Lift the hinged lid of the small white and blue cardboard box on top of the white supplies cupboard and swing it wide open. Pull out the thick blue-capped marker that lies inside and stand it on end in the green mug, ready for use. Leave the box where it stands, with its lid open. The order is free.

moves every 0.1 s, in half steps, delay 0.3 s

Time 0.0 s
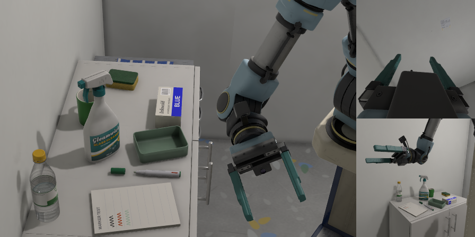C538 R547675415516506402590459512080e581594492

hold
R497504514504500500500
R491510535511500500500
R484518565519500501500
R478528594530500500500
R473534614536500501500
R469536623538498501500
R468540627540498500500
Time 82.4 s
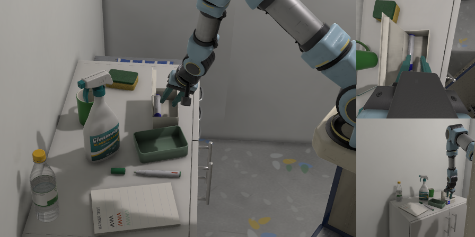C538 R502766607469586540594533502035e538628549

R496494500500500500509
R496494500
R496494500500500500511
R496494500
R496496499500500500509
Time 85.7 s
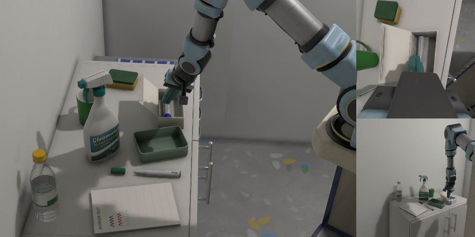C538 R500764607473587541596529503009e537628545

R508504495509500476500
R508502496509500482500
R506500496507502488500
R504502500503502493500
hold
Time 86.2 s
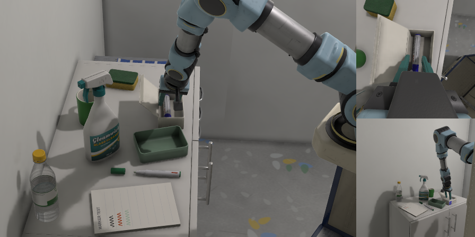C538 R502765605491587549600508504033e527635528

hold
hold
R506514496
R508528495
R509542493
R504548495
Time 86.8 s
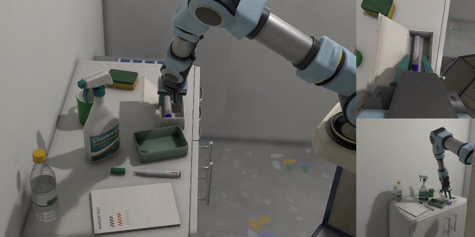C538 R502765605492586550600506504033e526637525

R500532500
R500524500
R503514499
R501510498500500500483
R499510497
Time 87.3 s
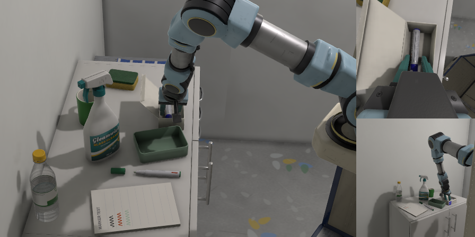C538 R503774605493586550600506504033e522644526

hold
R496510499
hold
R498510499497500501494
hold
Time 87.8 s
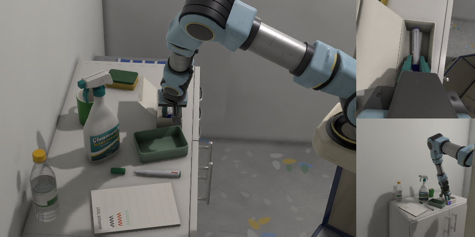C538 R503774604494586551600505504021e521645525

hold
R500488496
R500466494
R501436498499502504500
R503420499494504504500
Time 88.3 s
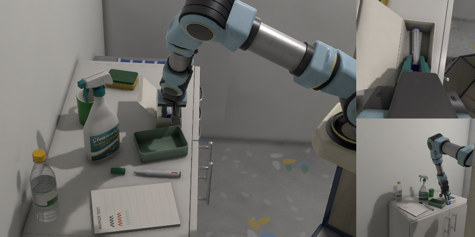C538 R503774604494586550600505504020e522644525

R503416499483514511500
R503420499473524520500
R500418500466530523500
R497416501463530525500
R493416502465530525500
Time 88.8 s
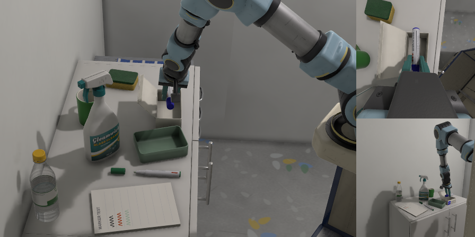C538 R503752603490592538598516489020e537623533

R485422501465532525500e591458564
R463436497462532527500e568478557
R440450495464530527500
R418466491464530527500
R405476490464530527500
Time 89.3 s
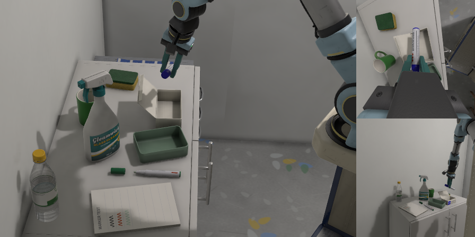C538 R497731603474596511584528453020e561609551

R399480490464530527500
R397482489465532525500
R401490491468530524500
R409498492469528525500
R431502496476522519500
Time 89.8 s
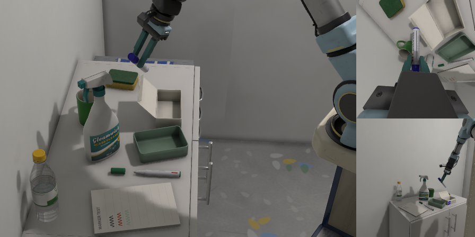C538 R473725601454588492562525425020e560616562

R454506498484514513500
R477504498
R496502500
R501500498500500500500
hold
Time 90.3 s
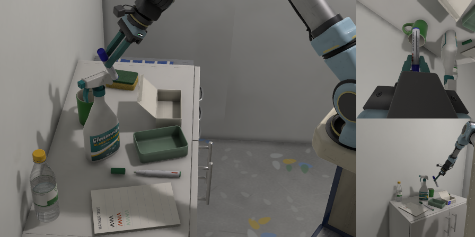C538 R456726600440578485545517412020e557624569

R501498498497502501500
R491498495494504504500
R479496492491508507500
R464496489483516511500
R452496486477522517500
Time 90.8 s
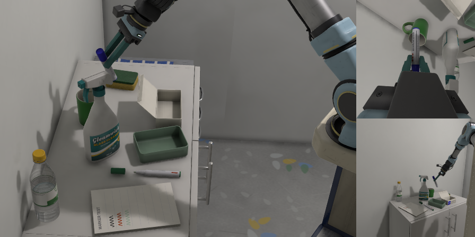C538 R455726599438577484543516411020e557625570

R449500487476522519500
R453508489478520518500
R469532491485514511500
R487554495493506506500
R496562499497502503500e502554541
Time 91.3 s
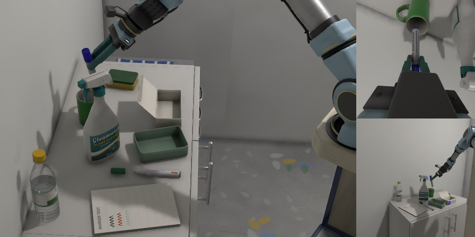C538 R443726596426565482525502403020e556632577

R499564497
R501562498
R501556498
R502542501
R501530498
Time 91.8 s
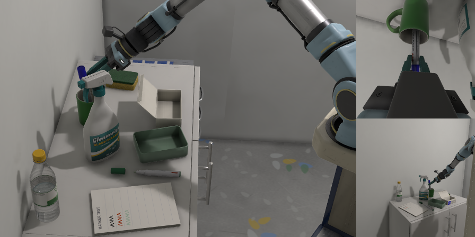C538 R441743595424562482522499403020e556646587

R501524498
R501522498
hold
R503504499
hold
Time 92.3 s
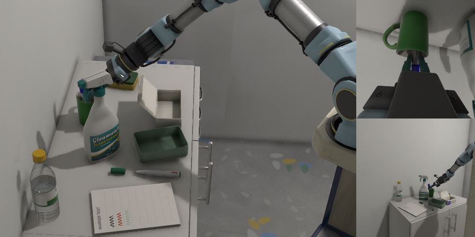C538 R440752595423562482522499403020e555654590

hold
R501502498501500498510
hold
hold
hold
hold
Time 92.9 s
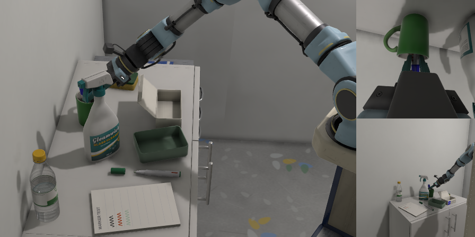C538 R441753595424562482522499402028e555654590

hold
hold
R503496499
R506494500
R514484503
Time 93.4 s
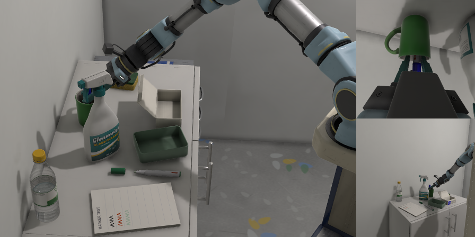C538 R441753595424562482522499402030e555654590

R524472505
R535458509
R541454509500500500540
R541448509500500500540
R540444508500500500540e525440479
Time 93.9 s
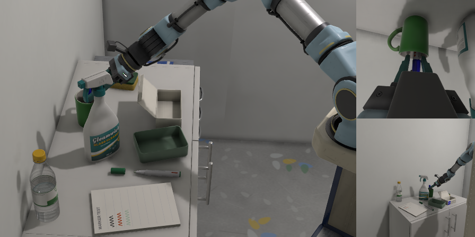C538 R444749596424562482522499402030e560648591

R541434509500500500535e513428460
R540430508e514428456
R532442506e511444464
R524460505e503462469
R510480502e499480480
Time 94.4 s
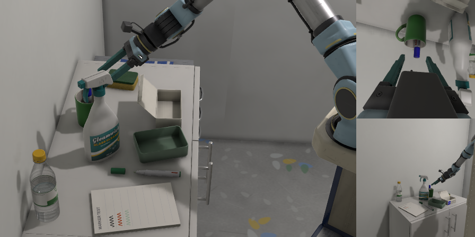C538 R457731599424562483522500402072e567631584

Re498494493
R502498501
hold
hold
hold
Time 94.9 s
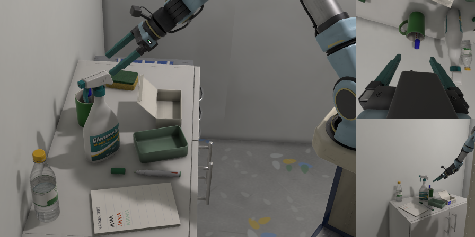C538 R460726599424562483522499402080e567626580

hold
hold
hold
hold
hold
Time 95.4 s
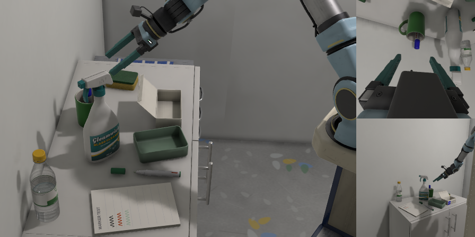C538 R460726599424562483522499402080e567626580

hold
hold
hold
hold
hold
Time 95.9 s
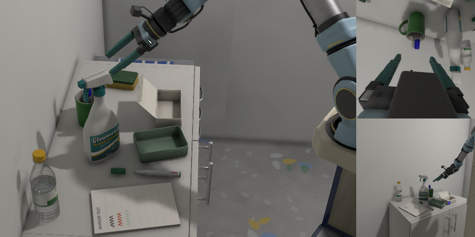C538 R460726599424562483522499402080e567626580

done
